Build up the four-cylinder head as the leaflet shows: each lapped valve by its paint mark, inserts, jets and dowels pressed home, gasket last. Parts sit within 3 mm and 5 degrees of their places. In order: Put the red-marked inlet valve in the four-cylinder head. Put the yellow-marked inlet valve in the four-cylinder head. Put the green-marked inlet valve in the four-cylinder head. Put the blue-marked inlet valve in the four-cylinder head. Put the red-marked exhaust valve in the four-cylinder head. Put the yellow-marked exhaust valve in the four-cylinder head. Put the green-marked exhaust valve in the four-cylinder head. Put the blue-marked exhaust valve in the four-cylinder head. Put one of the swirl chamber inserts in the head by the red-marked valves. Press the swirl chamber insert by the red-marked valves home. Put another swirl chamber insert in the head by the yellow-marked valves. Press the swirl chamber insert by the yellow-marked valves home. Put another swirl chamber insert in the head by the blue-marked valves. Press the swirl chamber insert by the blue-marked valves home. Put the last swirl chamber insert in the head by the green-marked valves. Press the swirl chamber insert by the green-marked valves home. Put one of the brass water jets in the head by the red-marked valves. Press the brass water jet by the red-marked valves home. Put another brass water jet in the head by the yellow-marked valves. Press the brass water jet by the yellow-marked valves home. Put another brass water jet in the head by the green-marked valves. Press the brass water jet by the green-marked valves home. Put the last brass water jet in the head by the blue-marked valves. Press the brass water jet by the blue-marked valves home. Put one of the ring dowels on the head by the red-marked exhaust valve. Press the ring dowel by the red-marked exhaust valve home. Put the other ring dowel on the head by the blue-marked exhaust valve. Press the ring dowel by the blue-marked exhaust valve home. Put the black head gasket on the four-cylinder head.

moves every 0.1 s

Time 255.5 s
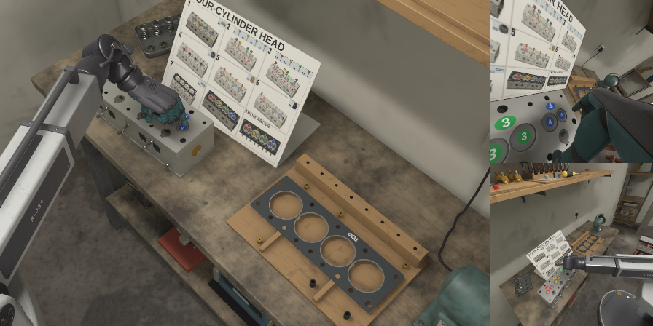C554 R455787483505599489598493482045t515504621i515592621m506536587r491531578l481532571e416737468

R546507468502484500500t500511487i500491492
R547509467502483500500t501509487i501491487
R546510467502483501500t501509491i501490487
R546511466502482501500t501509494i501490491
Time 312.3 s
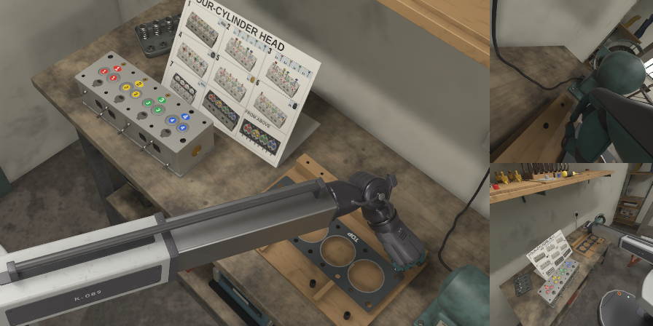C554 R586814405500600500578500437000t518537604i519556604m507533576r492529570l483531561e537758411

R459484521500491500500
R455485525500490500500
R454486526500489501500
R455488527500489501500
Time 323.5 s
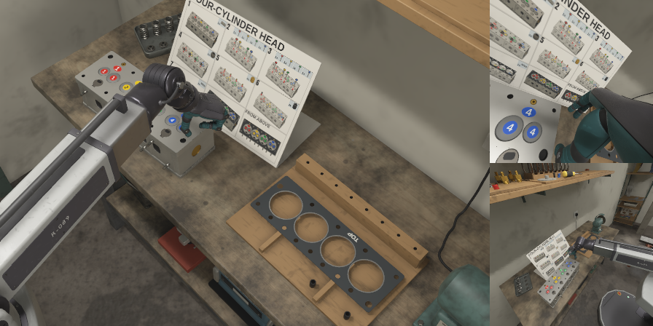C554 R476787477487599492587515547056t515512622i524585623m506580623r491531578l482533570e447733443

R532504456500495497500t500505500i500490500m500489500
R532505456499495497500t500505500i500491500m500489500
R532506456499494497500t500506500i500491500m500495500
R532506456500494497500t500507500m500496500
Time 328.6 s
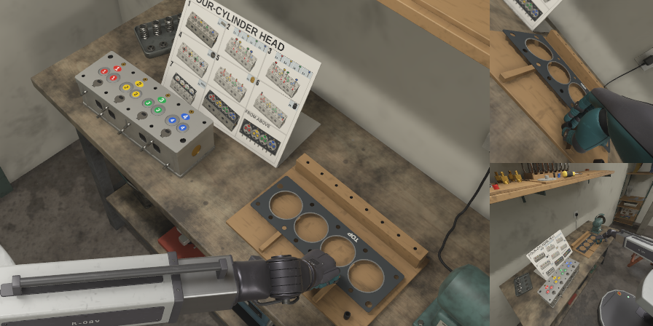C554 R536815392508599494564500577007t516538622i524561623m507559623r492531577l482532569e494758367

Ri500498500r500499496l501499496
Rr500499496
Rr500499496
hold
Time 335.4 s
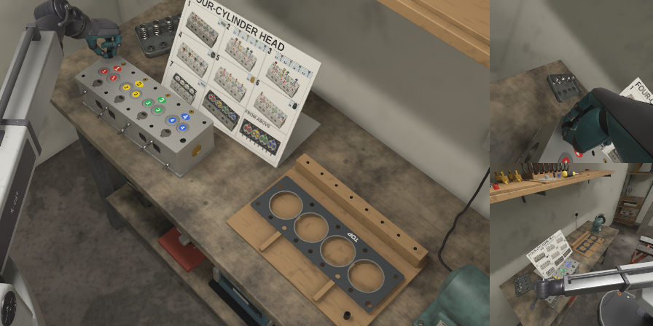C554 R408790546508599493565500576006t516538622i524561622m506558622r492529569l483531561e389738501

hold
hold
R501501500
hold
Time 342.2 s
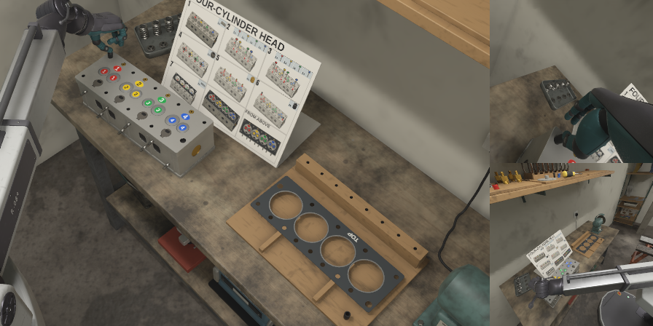C554 R412788551514599499564492576019t513533620i524566623m507567623r491531578l482532570e389738502

R504506501t505492503
R502506503t504492503
R500507502
R499508501t505493503
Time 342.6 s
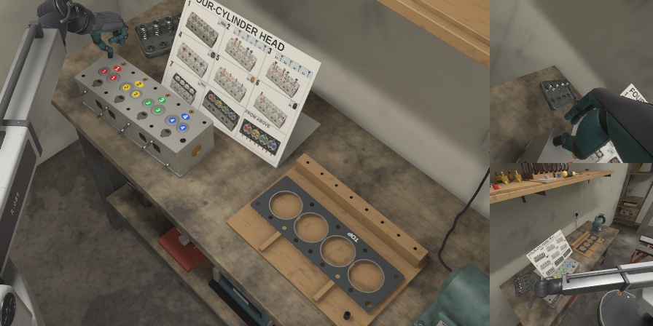C554 R412788551513599499564492576021t513530621i524566623m507567623r491531578l482532570e390738503

R499508498t507493503
R500508497t508492503
R502509498
R503509500t508489503
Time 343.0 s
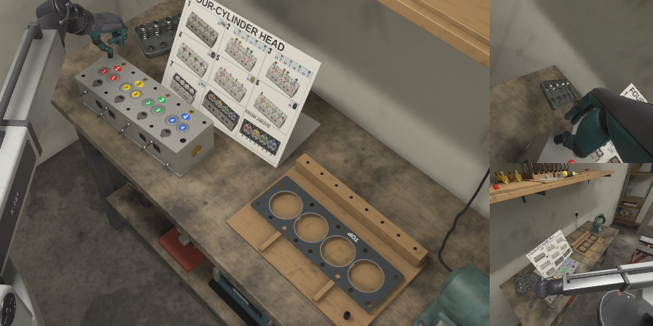C554 R412788551513599499564492576019t513533621i524566623m507567623r491531578l482532570e390738502

R502507500t509488503
R501505500
R500503500t509488503
R500502500t509488503
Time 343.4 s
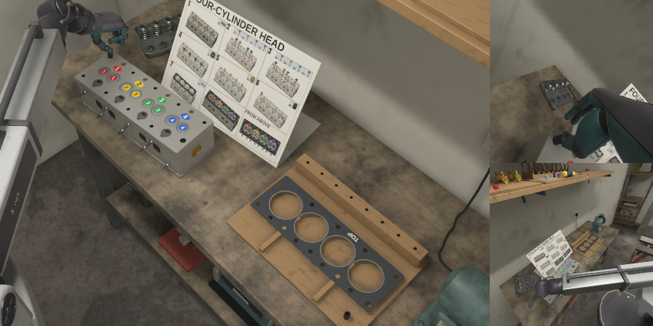C554 R412788551513599499564492576021t514531621i524566623m507567623r491531578l482532570e390738503

Rt509488503
R499503499
R499506499
R500510499
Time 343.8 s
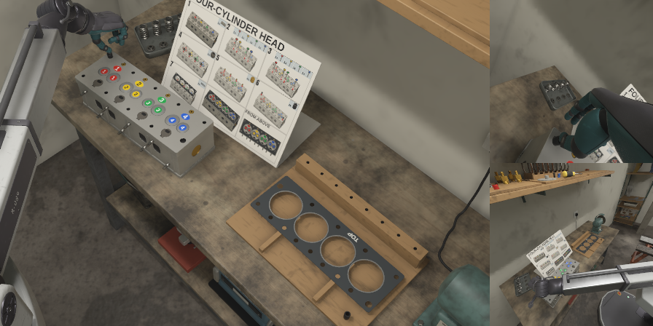C554 R412787551514599499564492576022t516529622i524566623m507567623r491531578l482532570e390738502

R500512500t507490502
R500513500t507489502
R500513500
Rt507488503
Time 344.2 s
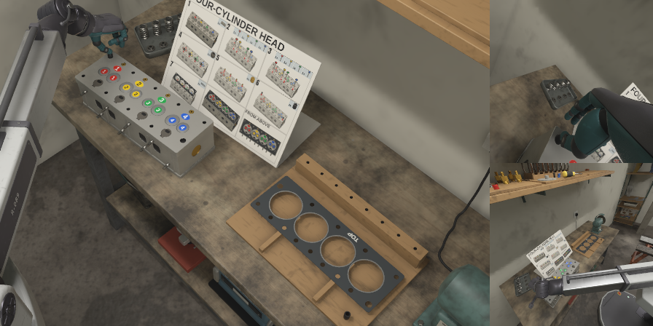C554 R412789551513599499564492576021t516531621i524566623m507567623r491531578l482532570e390739503

hold
Rt506487503
R500505500501500500500t506486503
R500501500
R500499499
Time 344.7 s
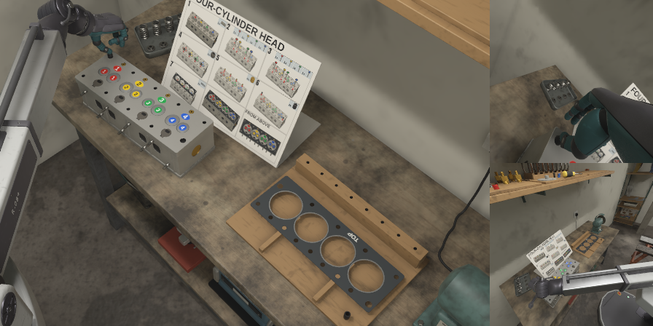C554 R412789551513599499564492576023t516529622i524566623m507567623r491531578l482532570e390739503

R500497499t506487503
R500495499
R499494499t504490502
R499496498t503492501
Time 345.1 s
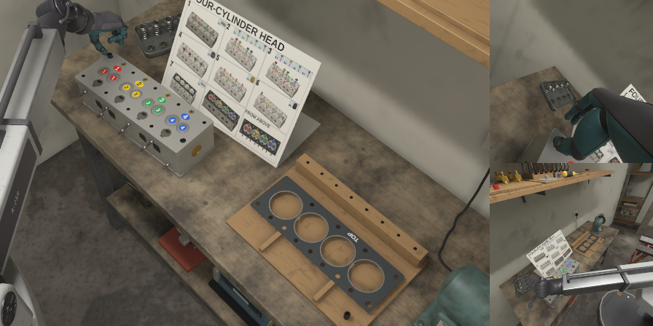C554 R411787551514599500564491576033t521518624i524566623m507567623r491531578l482532570e389738502

Rt496507499
Rt494510498
Rt495510498
R503499499
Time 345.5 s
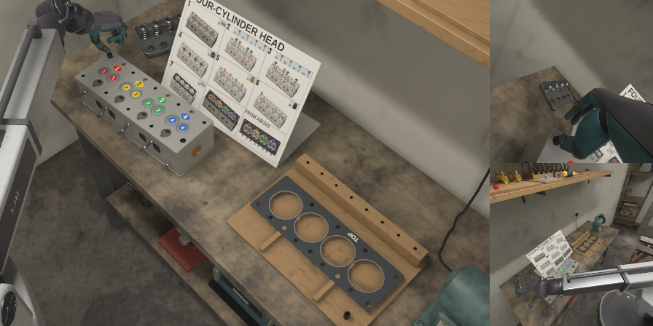C554 R412787551514599500564491576024t515527623i524566623m507567623r491531578l482532570e389737502

R508497494
R515494487
R525494476
R532495468499501500500
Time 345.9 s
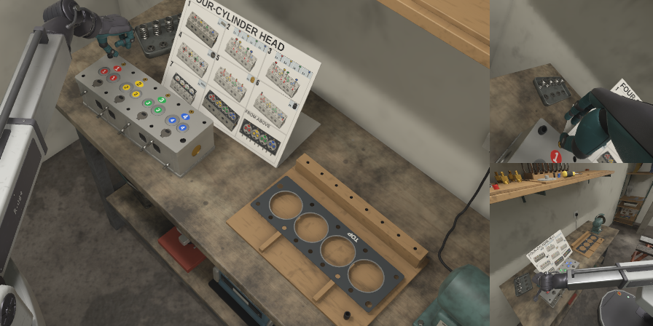C554 R419785543514599500564491576023t515528622i524566623m507567623r491531578l482532570e394736496

R537496464
R539497463499501501500
R539498461
R539499460500501500500
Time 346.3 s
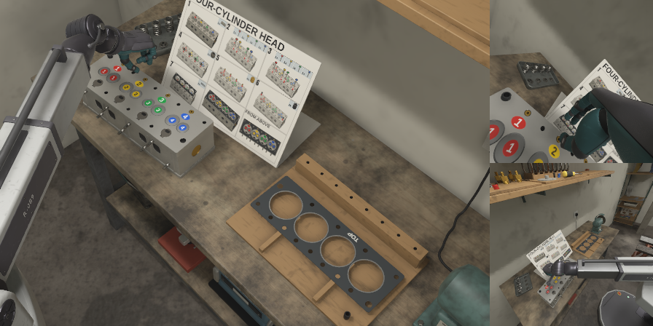C554 R435784527513599499565492575023t515528622i524566623m507567623r491531578l482532570e408734481

R539500460500502500500
R538500461499502500500
R538500461
R537500460499501500500
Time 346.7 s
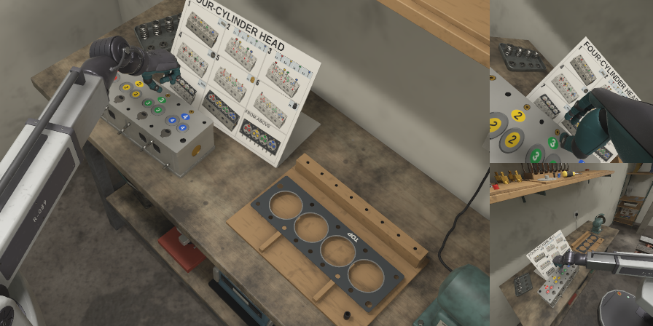C554 R449784512512599499567493574023t515528622i524566623m507567623r491531578l482532570e420734466

R537501460499502500500
R538501459499502501500
R537501460
R537501459499501500500
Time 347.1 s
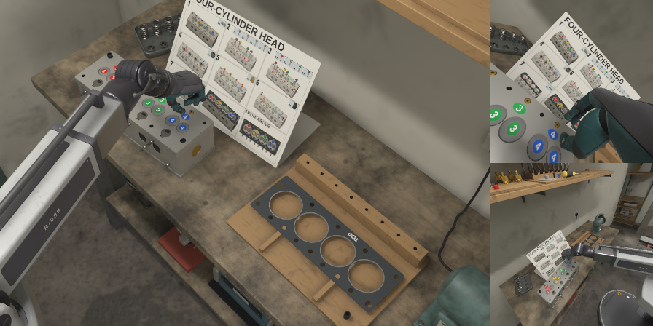C554 R466784493511599498568494573023t515528622i524566623m507567623r491531578l482532570e433734450

R536502459499502500500
R535503459499502500500
R535503458499502500500
R536503458
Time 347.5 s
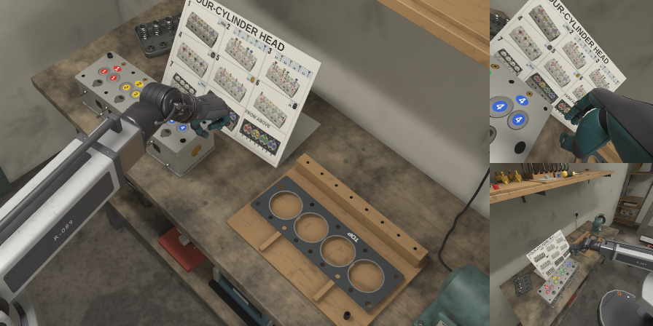C554 R481785475511599497570495571023t515528622i524566623m507567623r491531578l482532570e444735435

R536503458499501500500
R535503458499502500500
R535504457499502500500
R534504457
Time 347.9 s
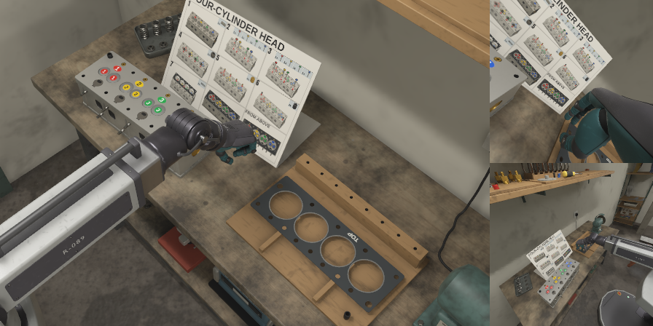C554 R496787457510599496571496570023t515528622i524566623m507567623r491531578l482532570e455736421

R534505457499501500500
R534505457499502501500
R533505458
R533505458499502500500
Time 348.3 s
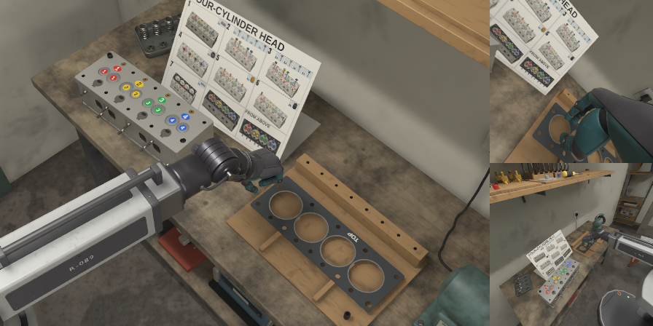C554 R510789438509600495572497569023t515528622i524566623m507567623r491531578l482532570e466737406

R533506457
R532507457499501500500
R532508456499502500500
R532508456
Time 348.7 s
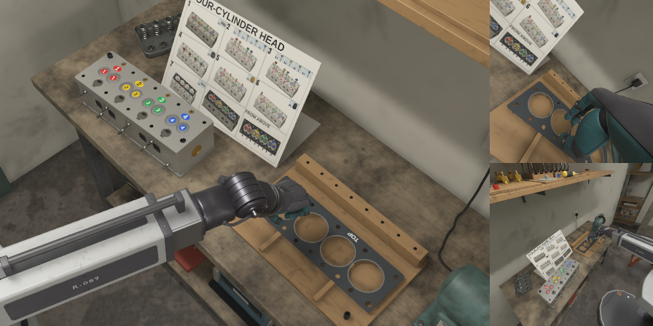C554 R523792420508600495574497567023t515528622i524566623m507567623r491531578l482532570e477740392

R531508457499501500500
R531509456498501500500
R531510456498502501500
R531511456
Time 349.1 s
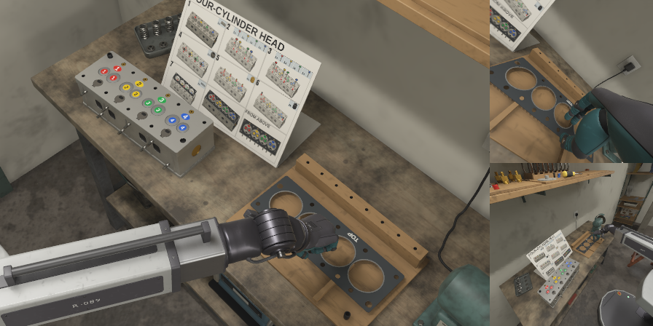C554 R536796401507600493575499566023t515528622i524566623m507567623r491531578l482532570e489742378

R530512456
R529513456499501500500
R528515458499502500500
R526517460
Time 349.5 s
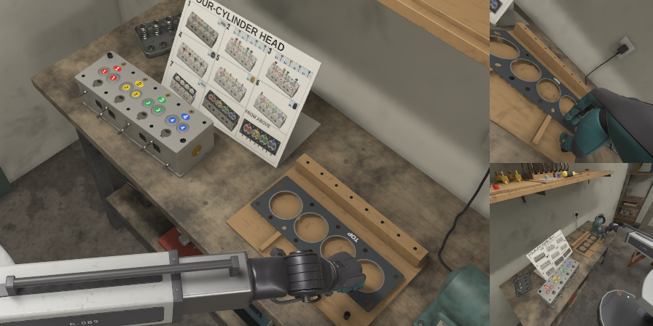C554 R548802382507600493576500565023t515528622i524566623m507567623r491531578l482532570e501747363

R521518467
R515517476
R509513487
R504508495499501500500
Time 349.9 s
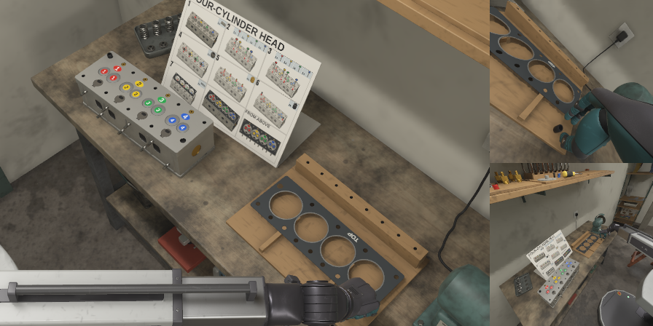C554 R554808373507599492576500565023t515528622i524566623m507567623r491531578l482532570e507753354

R501504499
hold
hold
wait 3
R500500501
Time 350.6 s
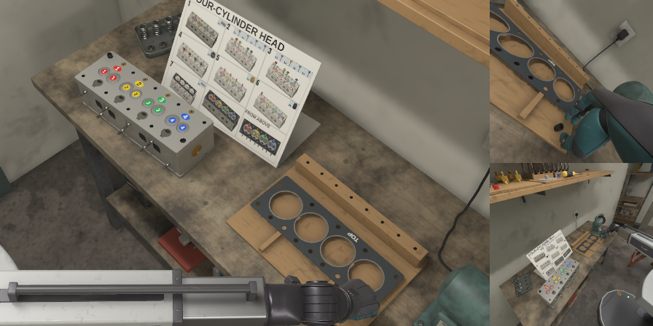C554 R554809373507599492577500564023t515528622i524566623m507567623r491531578l482532570e507754355

hold
R500500501
hold
hold
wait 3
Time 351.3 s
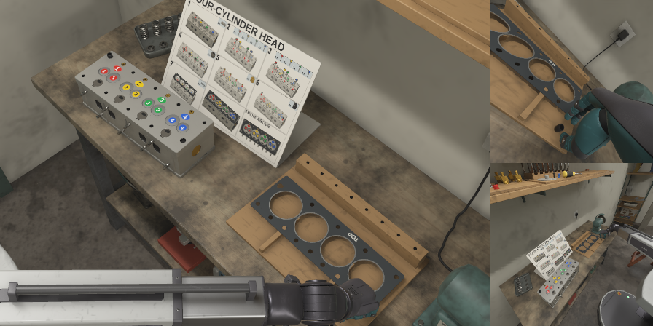C554 R554809373507599492577500564023t515528622i524566623m507567623r491531578l482532570e507754355

R500506501
R501511502
R501512502
R501511501
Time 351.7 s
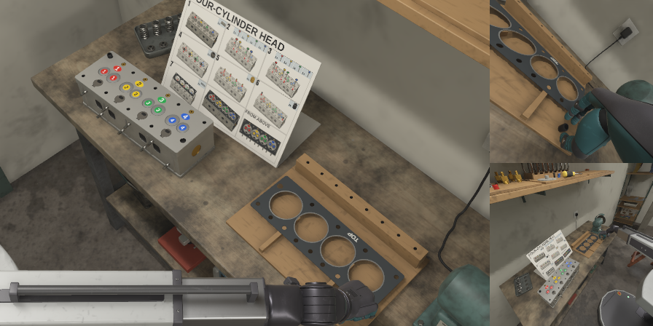C554 R554813374507599492577500564023t515528622i524566623m507567623r491531578l482532570e507757355

R500508501
R500504501
R501502500
hold
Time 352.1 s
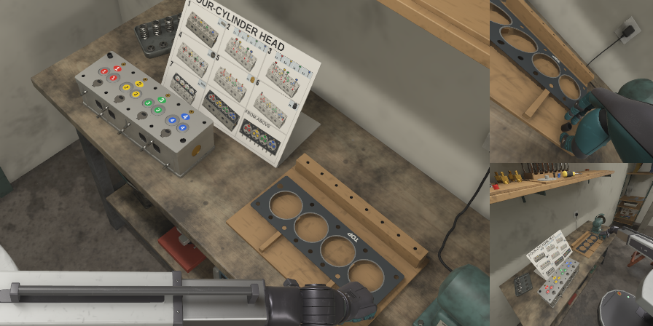C554 R554815374507599492577500564023t515528622i524566623m507567623r491531578l482532570e507759356

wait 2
Rt500504500i500495499m500497500
Rt500505500i500493499m500495500
Rt500505500
Rt500505500m500495500
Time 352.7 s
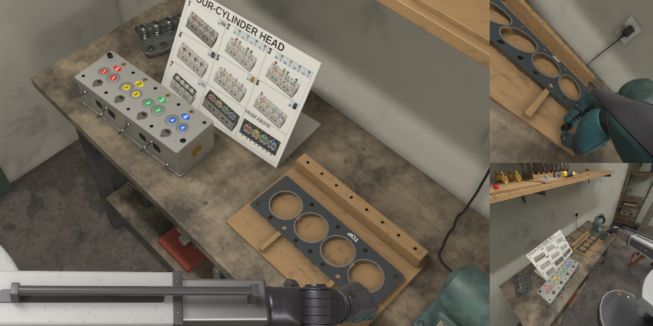C554 R554815374507599492577500564014t515533622i524560622m507562623r491531578l482532570e507759355

Rt500505500i500497500m500495500
Rt500505500i500495499m500495500
Rt500500499i500499500m500495500
Rm500497500
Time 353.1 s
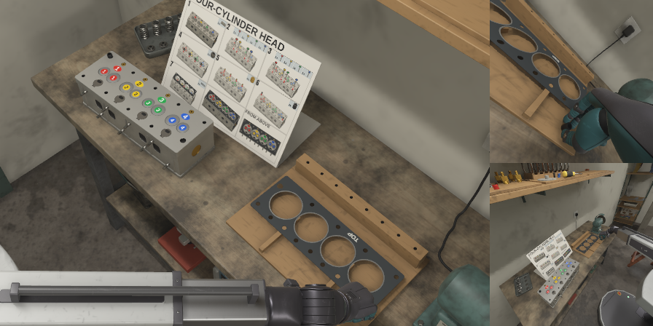C554 R554815374507599492577500564008t515535623i524558622m507558623r491531578l482532570e507759355

Rt501507497i499498499m500499499r500500499l501500500
R500500500t501509498i499497499r500499496l501500497
Rl501499496
Rt500506499m499498499r500499496
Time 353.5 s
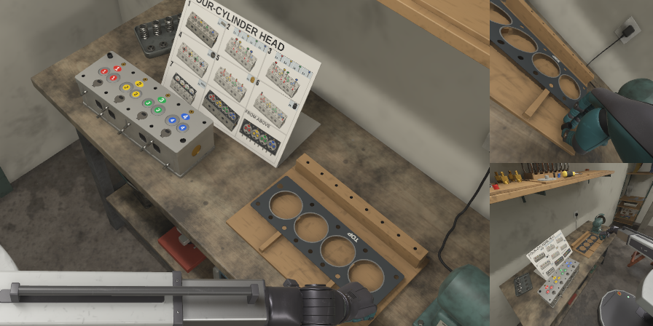C554 R554815374507599492577500564007t515536622i524559622m507558623r491531576l482532567e507759355

Rm499497499r500499496l501500497
Ri499496499r500499496l501500498
hold
R500496501
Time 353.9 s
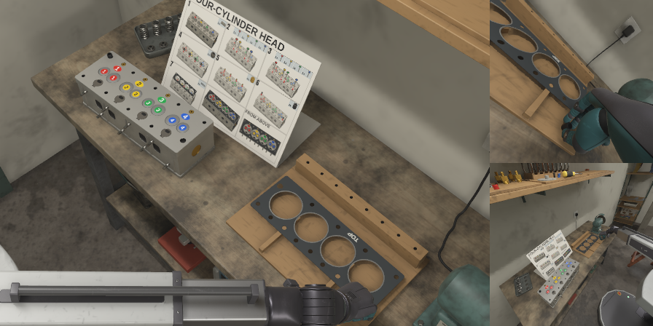C554 R554815374507599492577500564007t515536622i524558622m506558623r492530572l483531564e507759355

R499490503
R495484510
R489482521
R482483531
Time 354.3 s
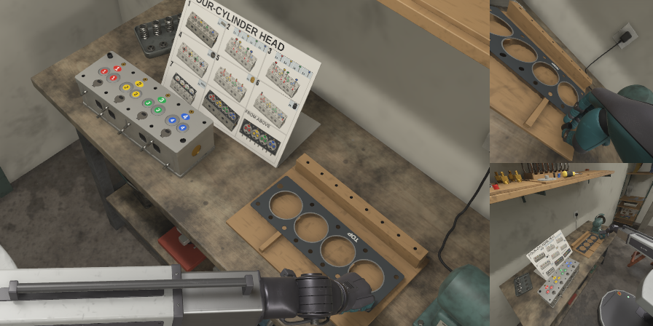C554 R551809379507599492577500564007t514536622i524558622m506558623r492530572l483531564e505754359

R477483538
R473484542r500500498l501500500
R471486543t501506498r500500497l501500499
R471487542t501507498i499496499m500497499
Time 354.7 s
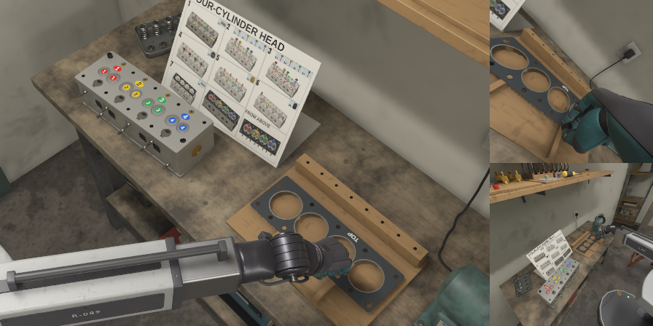C554 R540802396507599491577500564007t514536622i524558622m506558623r492530571l483531563e494748373

R471487542r500500497l501500499
R470488541r500500497
R470489540r500500497l501500499
R469489540
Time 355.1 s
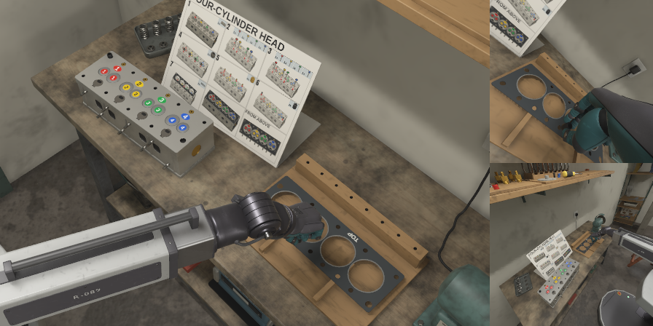C554 R528797411507599491577500564007t515536622i523559622m506558623r492530569l483531562e482743387

R468490539
R467490539
R467491539
R466491538
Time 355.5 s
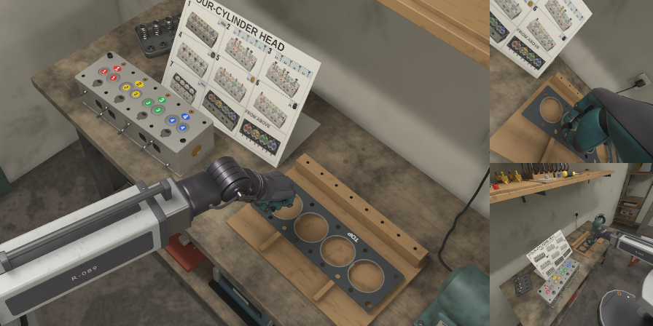C554 R512792430507599491577500564007t515536622i523559622m506558623r492529569l483531561e469739401

R465491538
R464492537
R464493536501500501500
R464493536
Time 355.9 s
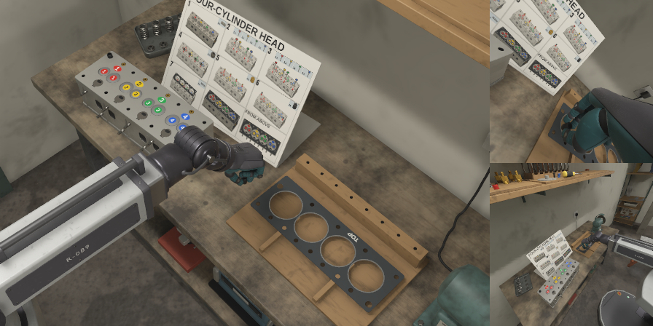C554 R497789447507599491577500564007t515536622i523559622m506558623r492529569l483531561e456737413

R464493535
R462494534
R462495534
R462496533501499501500
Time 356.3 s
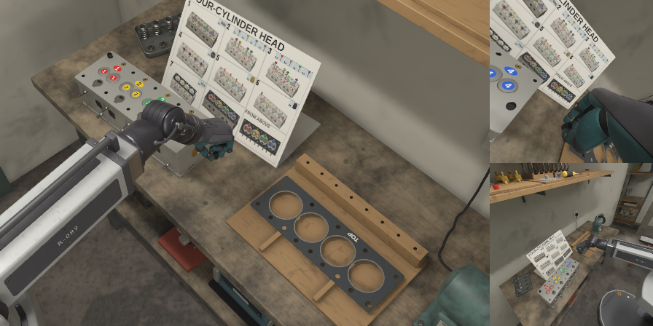C554 R480786462507599491577500564007t515536622i523559622m506558623r492529569l483531561e443734425

R461497532
R465499527
R473501521
R482503514
